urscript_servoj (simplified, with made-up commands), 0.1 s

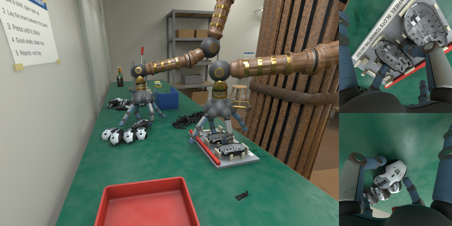R joints 15 8 -10 72 17 -83 -126, 573 -224 30, -2 26 -97, -48 85 24, 69, tips 0 -44 179, 140 0 163, 0 44 179, -144 0 159. L joints -26 -21 -7 104 0 -87 -57, 281 67 48, -9 -1 -100, 0 100 0, 58, tips 0 39 178, 131 0 169, 0 -39 178, -130 0 169. Torso joints 627. Camera 651 644 401, -23 -91 -35, -97 25 -1
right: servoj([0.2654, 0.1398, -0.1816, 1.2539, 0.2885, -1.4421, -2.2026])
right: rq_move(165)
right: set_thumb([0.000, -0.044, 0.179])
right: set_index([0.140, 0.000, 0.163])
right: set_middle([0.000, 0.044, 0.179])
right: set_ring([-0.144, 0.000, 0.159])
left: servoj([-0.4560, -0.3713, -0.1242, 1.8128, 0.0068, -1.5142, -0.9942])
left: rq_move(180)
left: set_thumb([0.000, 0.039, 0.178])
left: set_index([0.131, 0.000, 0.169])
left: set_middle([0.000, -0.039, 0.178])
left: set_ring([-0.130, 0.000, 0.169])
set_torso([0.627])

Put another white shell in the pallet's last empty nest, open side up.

right: servoj([0.2655, 0.1402, -0.1816, 1.2534, 0.2876, -1.4410, -2.2024])
right: rq_move(175)
right: set_thumb([0.000, -0.038, 0.179])
right: set_index([0.146, 0.000, 0.157])
right: set_middle([0.000, 0.039, 0.179])
right: set_ring([-0.147, 0.000, 0.157])
left: rq_move(199)
left: set_thumb([0.000, 0.038, 0.178])
left: set_middle([0.000, -0.037, 0.178])
